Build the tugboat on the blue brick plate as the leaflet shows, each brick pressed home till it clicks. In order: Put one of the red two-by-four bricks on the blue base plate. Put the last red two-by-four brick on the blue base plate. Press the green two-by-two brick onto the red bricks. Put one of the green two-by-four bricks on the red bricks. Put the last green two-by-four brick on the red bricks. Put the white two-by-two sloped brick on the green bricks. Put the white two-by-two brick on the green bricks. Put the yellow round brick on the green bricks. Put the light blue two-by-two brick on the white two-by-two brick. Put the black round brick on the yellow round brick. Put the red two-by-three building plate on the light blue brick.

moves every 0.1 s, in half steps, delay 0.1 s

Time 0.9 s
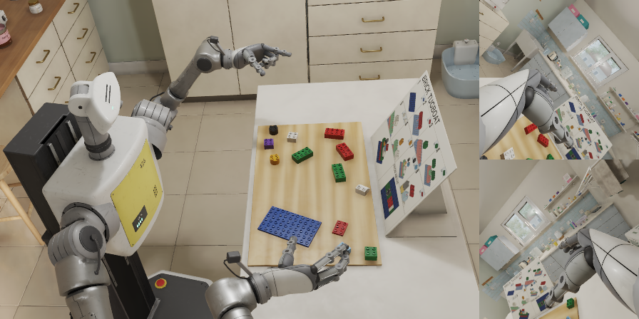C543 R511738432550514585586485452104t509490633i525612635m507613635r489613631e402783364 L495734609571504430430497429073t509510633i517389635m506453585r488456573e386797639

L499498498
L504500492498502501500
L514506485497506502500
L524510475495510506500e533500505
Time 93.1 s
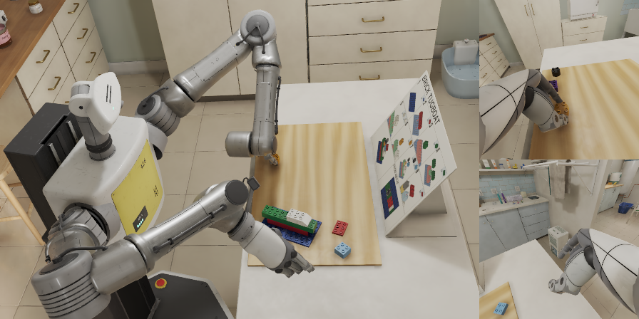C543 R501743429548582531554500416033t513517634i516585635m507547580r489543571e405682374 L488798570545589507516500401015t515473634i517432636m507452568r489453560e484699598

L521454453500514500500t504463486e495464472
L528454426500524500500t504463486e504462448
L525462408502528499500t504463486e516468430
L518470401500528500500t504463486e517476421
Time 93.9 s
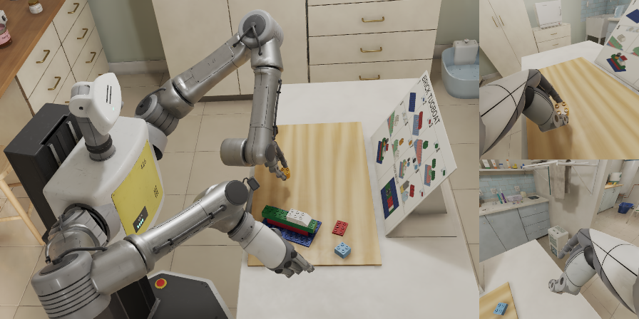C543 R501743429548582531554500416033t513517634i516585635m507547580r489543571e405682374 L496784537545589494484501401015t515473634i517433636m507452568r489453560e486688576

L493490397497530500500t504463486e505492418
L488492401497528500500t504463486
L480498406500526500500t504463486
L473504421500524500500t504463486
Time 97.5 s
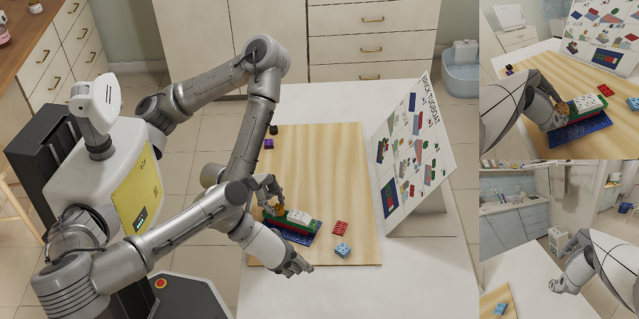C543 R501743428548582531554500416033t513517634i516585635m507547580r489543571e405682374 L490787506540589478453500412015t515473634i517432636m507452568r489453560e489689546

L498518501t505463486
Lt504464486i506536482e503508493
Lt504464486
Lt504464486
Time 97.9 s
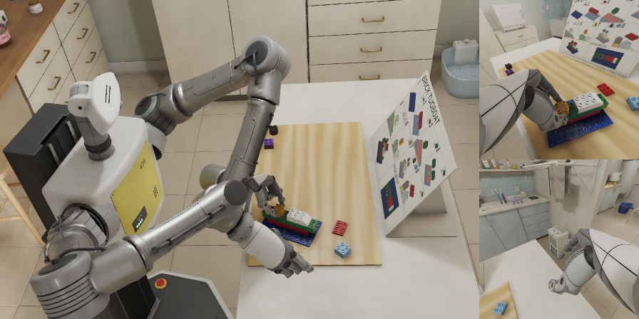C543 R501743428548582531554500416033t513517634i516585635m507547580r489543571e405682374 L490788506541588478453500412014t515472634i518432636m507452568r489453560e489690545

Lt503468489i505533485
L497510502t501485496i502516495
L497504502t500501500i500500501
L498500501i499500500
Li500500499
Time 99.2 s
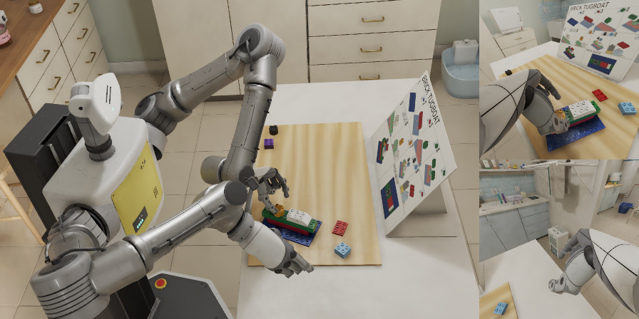C543 R501743428548582531554500416033t513517634i516585635m507547580r489543571e405682374 L493779503540589477450500413033t513483634i517416635m507452575r489455567e486683551

L589510446495524494500e512516506
L586520445495524494500t500499500e519528499
L583532448494524495500r500500501e522536496
L579538453494524495500
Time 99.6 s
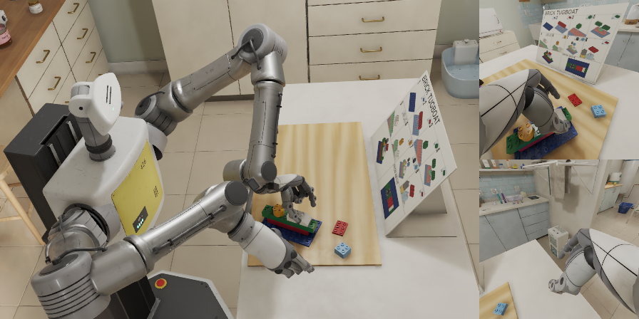C543 R501743428548582531554500416033t513517634i516585635m507547580r489543571e405682374 L511780492538587469437500422033t513483634i516414635m507453580r489457571e488686553

L564538462496520495500
L545530473496516495500
L524518485
L509508496498504497500
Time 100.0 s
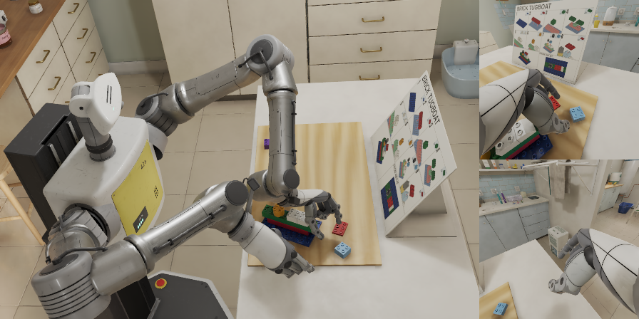C543 R501743428548582531554500416033t513517634i516585635m507547580r489543571e405682374 L524787483535586462427500432033t513483634i516414635m507453580r489457571e492693551

hold
hold
hold
hold
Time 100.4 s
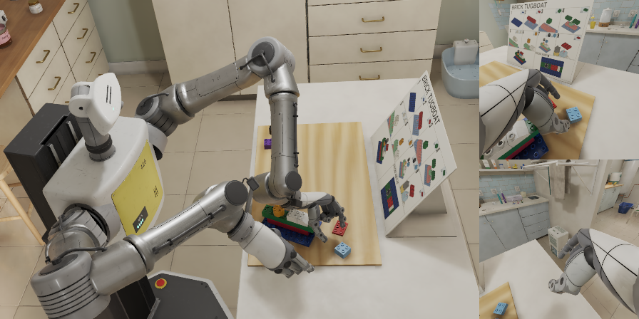C543 R501743428548582531554500416033t513517634i516585635m507547580r489543571e405682374 L526788482535585461425500433033t513483634i516414635m507453580r489457571e492694551

L508518487t500499500i500502500
L520538473t500496500i500505500
L523548471
L518542477i500505500
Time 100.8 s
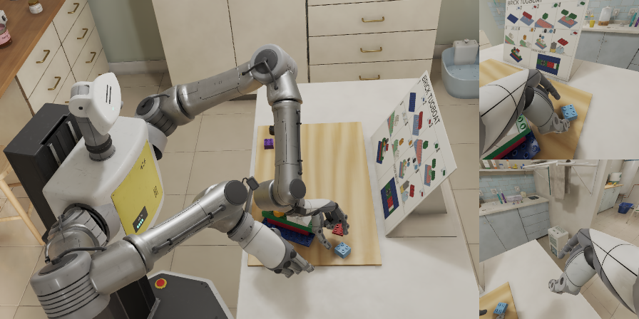C543 R501743428548582531554500416033t513517634i516585635m507547580r489543571e405682374 L529794478535585461426500433029t513481634i516418635m507453580r489457571e494698548

L509526489t500497500i500504500
L502510496i500504500
Lt500497500i500504500
L498500501t501496500i500504500
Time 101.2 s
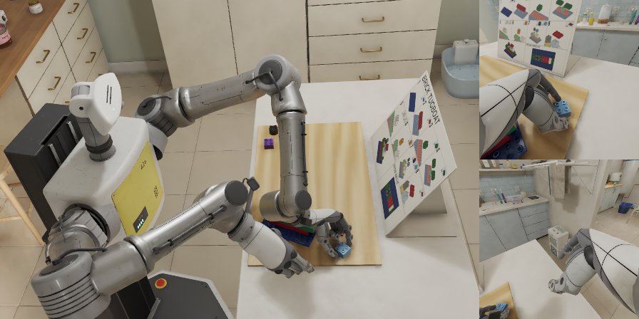C543 R501743428548582531554500416033t513517634i516585635m507547580r489543571e405682374 L531799476535585461426500433024t514478634i516423635m507453580r489457571e495703544

Lt501496500i500504500
Lt501496500i500504500
Lt501496500i500504500
Lt501496500i500505500
Lt500495499i501506499
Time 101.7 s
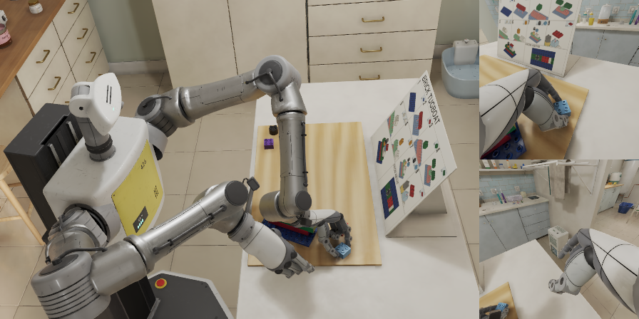C543 R501743428548582531554500416033t513517634i516585635m507547580r489543571e405682374 L531799476535585461426500433017t515473634i516427635m507453580r489457571e495703544

Lt501482495i503519494m500500497r500500497
L500494503t503469489i505531487
L498476504500498500500t504465486i506533485m500500496r500500497
L490452507500496500500t504465486i503534484m500500497r500500497
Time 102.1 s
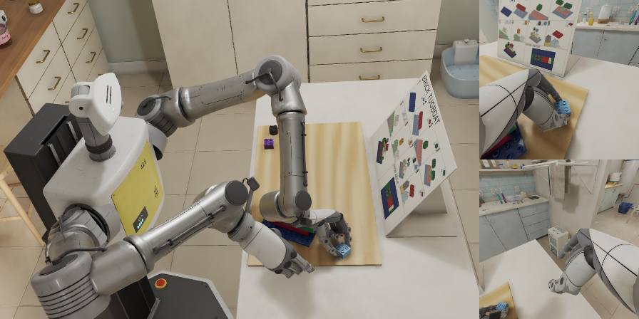C543 R501743428548582531554500416033t513517634i516585635m507547580r489543571e405682374 L531799476535585461426500433013t515471634i520430635m507453578r489457569e495703544

L474432519498488501500t504466487m500500497r500500497
L456424532498482501500t504466486i506534485m500500497r500500497e477446516
L439430546500478500500t504465486i506533485m500500497r500499497
L428444554501478502500t504465486m500500497r500499497
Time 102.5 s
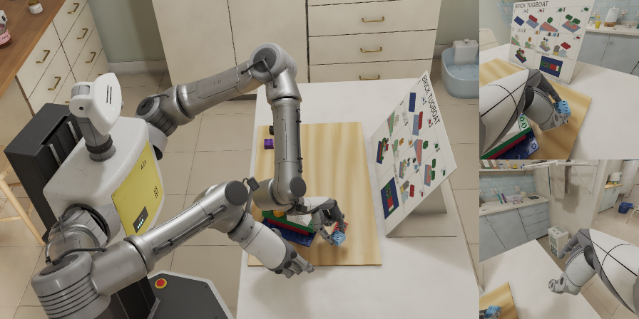C543 R501743428548582531554500416033t513517634i516585635m507547580r489543571e405682374 L526786479538585463431499428013t515471634i517430635m507453573r489457565e492694547

L422460559501476502500t504466486m500500497r500499497
L420474560501476502500t504466486i504534485m500500497
L422488559501476502500t504466486m500499498r500499498
L426502555501478502500t504466487e493490493
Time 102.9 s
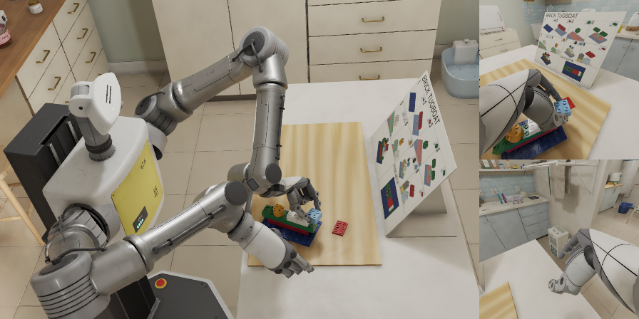C543 R501743428548582531554500416033t513517634i516585635m507547580r489543571e405682374 L511777491544585469444499417013t515470634i518430635m507453569r489455562e488686551

L449518539503486500500t504466487m500499499r499498499
L472526520503492500500t504466487m500499499
L490520510t505466486r500499500
L496508505t505466486
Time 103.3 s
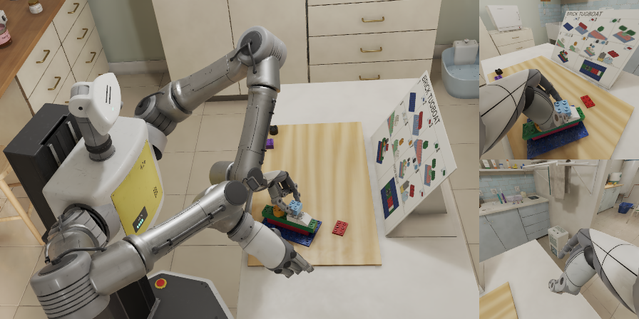C543 R501743428548582531554500416033t513517634i516585635m507547580r489543571e405682374 L500780499547585475453500412014t515470634i518430635m507452568r489453560e487686549

Lt505466486
Lt505466486
Lt505466487
Lt505466487
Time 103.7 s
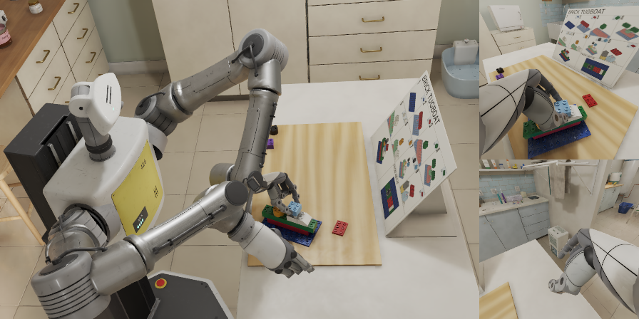C543 R501743428548582531554500416033t513517634i516585635m507547580r489543571e405682374 L500781500546585475453500412014t515470634i518430635m507451568r489453560e487686548

L498502501498498501500t505466487
L497506500497492502500t505466486
L497508500t505466486
L498506501t505466487
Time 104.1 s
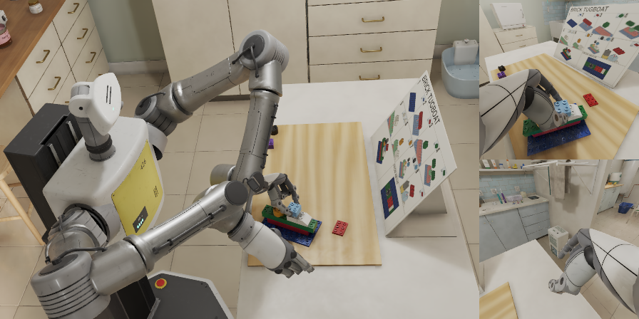C543 R501743428548582531554500416033t513517634i516585635m507547580r489543571e405682374 L500782500546585476456498410014t515470634i518430635m507451568r489453560e488687548

L497502502500498500500t505466487
L495500504t505466486
Lt505466486
L497500500t506466486
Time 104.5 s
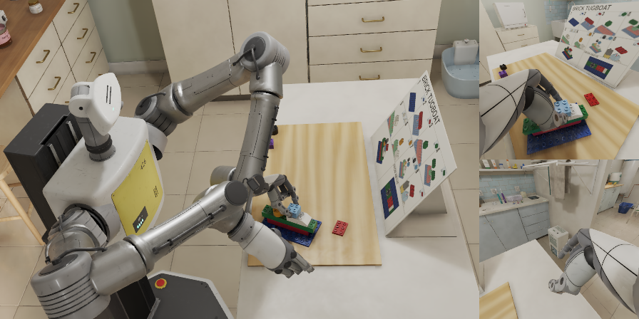C543 R501743428548582531554500416033t513517634i516585635m507547580r489543571e405682374 L499782500547585476457498410014t515470634i518430635m507451568r489453560e488688547

L499500498
L502500499
L503500500
L502500503
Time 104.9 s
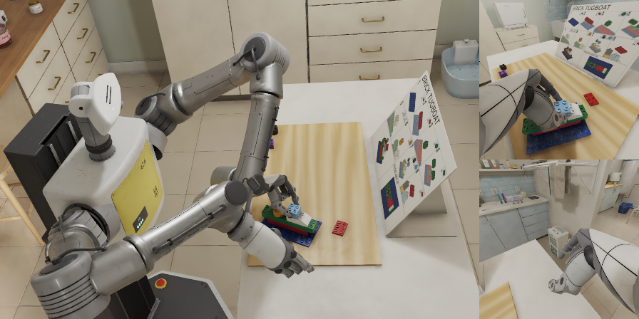C543 R501743429548582531554500416033t513517634i516585635m507547580r489543571e405682374 L500782499546585477457498410014t515470634i518429635m507451568r489453560e488688547

L502500506
L500500507
L497502507
L497506502
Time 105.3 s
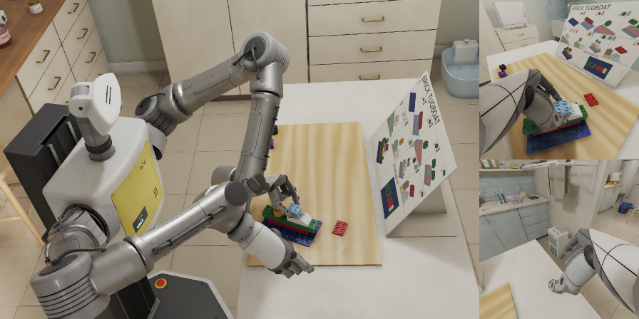C543 R501743428548582531554500416033t513517634i516585635m507547580r489543571e405682374 L500783500546585476457498410014t515470634i518430635m507451568r489453560e488688547

L497512500
L498518501
L498518501
Lt503466487
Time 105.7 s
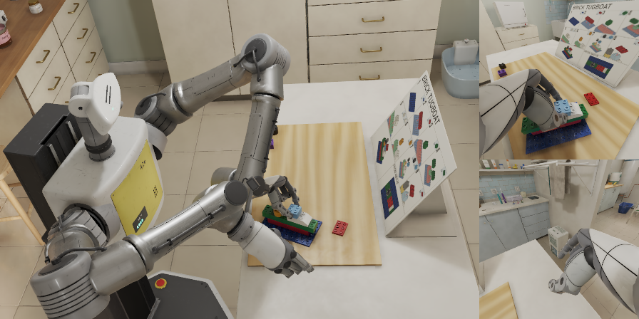C543 R501743428548582531554500416033t513517634i516585635m507547580r489543571e405682374 L500784500547585476457498410014t515470633i518429635m507451568r489453560e489689546

Lt503466487
Lt504466487
Lt504466487
L498512501t501482495i501518494
L498504501t500500499i500501500
L498500501t500501500i500499500
hold
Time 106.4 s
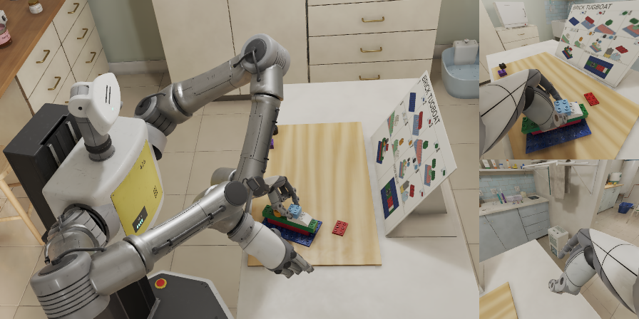C543 R501743428548582531554500416033t513517634i516585635m507547580r489543571e405682374 L500784499547585476457498410015t515471633i518428635m507451568r489453560e489689546

L497496502t500500501
L497494502t500501500i501500500
L500480503t499504500i500496500m500500501
L501460504t499509500i499490500m500501506r500502505
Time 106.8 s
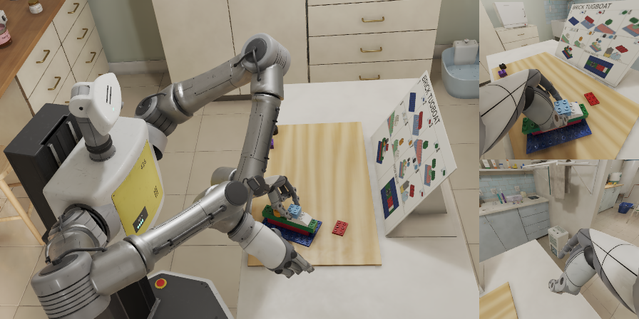C543 R501743428548582531554500416033t513517634i516585635m507547580r489543571e405682374 L499783500546585476457498410018t515473634i519427636m507451568r489453560e489689547

L506452523498498501500t498510500i498488500
L514458554500494503500i498493500m500500506r500501506
L516472584501488504500m500500506r500501506e487482588
L506486604502486503500m500501506r500501505
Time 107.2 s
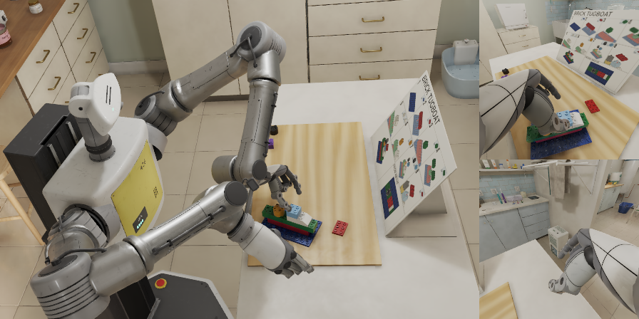C543 R501743428548582531554500416033t513517634i516585635m507547580r489543571e405682374 L501775504546586477459498409033t513483634i517415636m507452574r489455566e486684556

L496494614502484503500r500501503
L490500616502484506500
L484506615502482506500
L483508613504482505500e473510596
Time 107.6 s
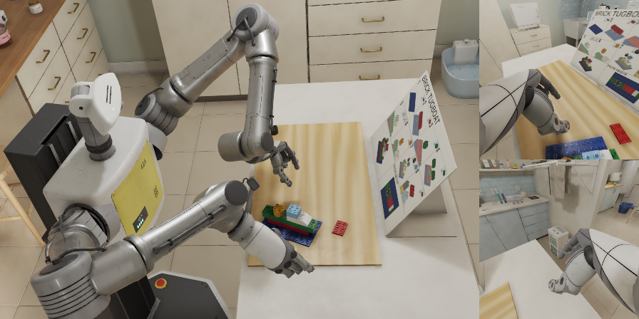C543 R501743428548582531554500416033t513517634i516585635m507547580r489543571e405682374 L501774527545588482469497405034t513484634i516415636m507453580r489456571e483683578

L480510613504484505500e466512596
L477512612504484505500e459520601
L474516612504482505500e455526601
L473518610504482505500
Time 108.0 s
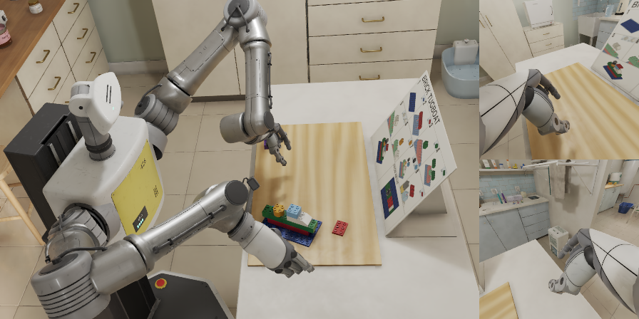C543 R501743429548582531554500416033t513517634i516585635m507547580r489543571e405682374 L498776551543589488480497402034t513484634i516415636m507453580r489456571e475686600

L472518611504484505500
L469520611504484505500
L466520611504482505500
L465522606504482505500
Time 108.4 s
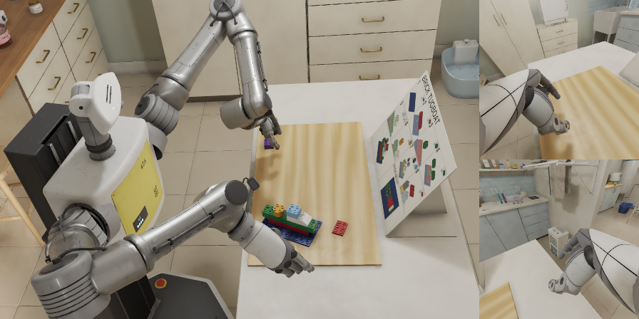C543 R501743429548582531554500416033t513517634i516585635m507547580r489543571e405682374 L492780575541591494491498400034t513484634i516415636m507453580r489456571e460694624

L463524603505484506500
L462526601504484505500
L465524589502486503500
R497498500 L469518569502488503500e418544534
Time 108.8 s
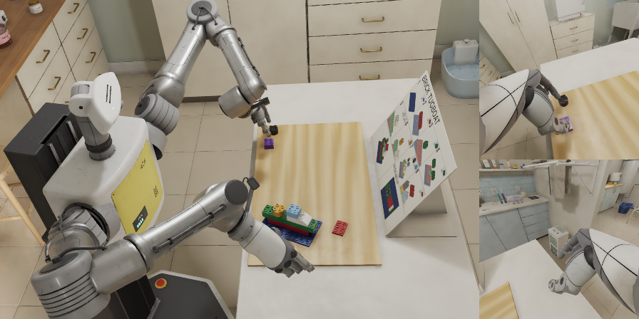C543 R501743429548582531554500416033t513517634i516585635m507547580r489543571e405682374 L485785597537593499502498400034t513484634i516415636m507453580r489456571e437710644

L480510544504492502500e454518515
L491504519
L498498504
hold
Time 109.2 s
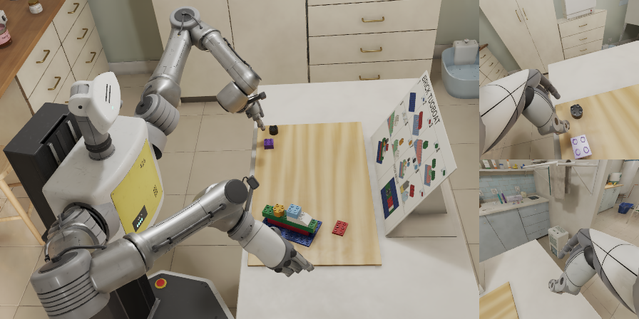C543 R501743429548582531554500416033t513517634i516585635m507547580r489543571e405682374 L481789607536593502508499400034t513484634i516415636m507453580r489456571e424717649

L497498500500498500500
hold
hold
L517516500502502499500t501497500i500504500
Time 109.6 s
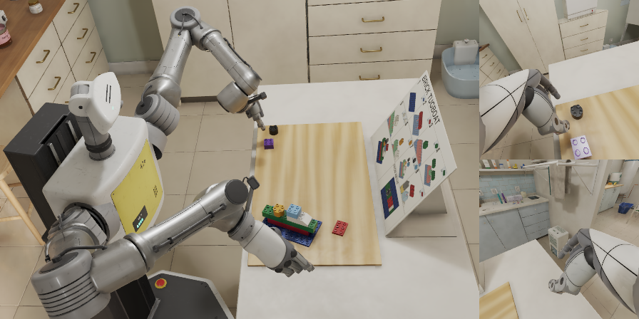C543 R501743429548582531554500416033t513517634i516585635m507547580r489543571e405682374 L480789607535593503509500400034t513484634i516415636m507453580r489456571e424717649

L533536501502506499500t501496500i500505500
L536544502i500505500
L528540502t501497501i500506500
L516524501i500506500
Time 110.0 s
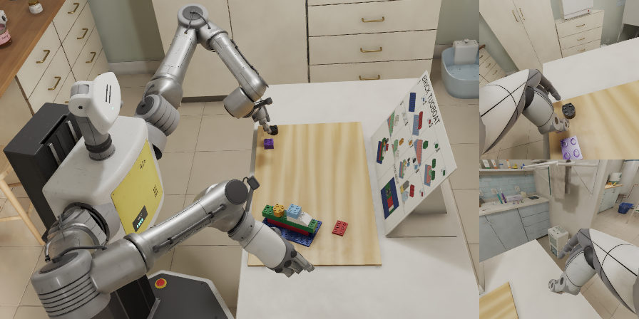C543 R501743429548582531554500416033t513517634i516585635m507547580r489543571e405682374 L486795607536593503506500400028t513481634i516420636m507453580r489456571e432714646

L504510499t501496500i500506500
Lt501495500i500506500
L499498498t501495500i500506500
Lt501495500i500506500
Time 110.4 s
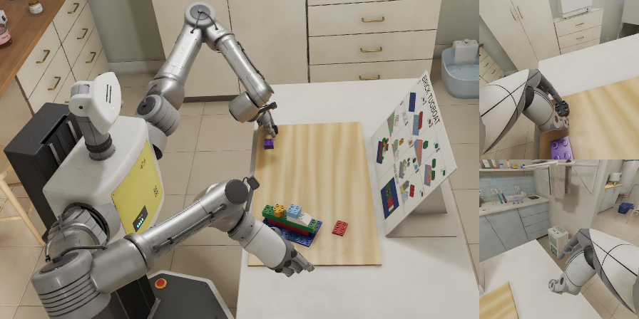C543 R501743429548582531554500416033t513517634i516585635m507547580r489543571e405682374 L489799608536593503506500400020t514476634i517427636m507453580r489456571e436712645

Lt501498500i500502500
Lt501486497i502514496m500500499r500500499
Lt503473491i505527489m500500497r500500497
Lt504463486i507536483m500500496
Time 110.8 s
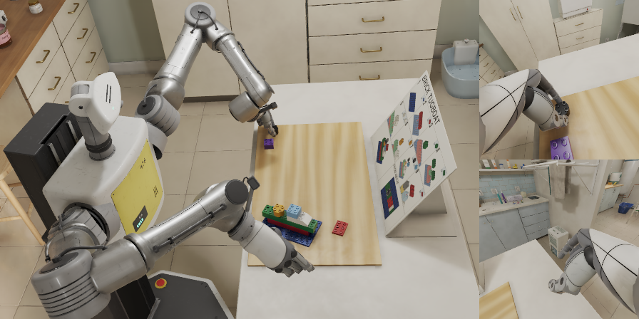C543 R501743429548582531554500416033t513517634i516585635m507547580r489543571e405682374 L489799608536593503506500400016t515474634i517430636m507453580r489456571e436712645

Lt504464486i505535483r500500497
L497498500t504464486i505535483m500500497r500500497
Lt504464486m500500497r500500497
L496498498t504464486m500500497r500499497
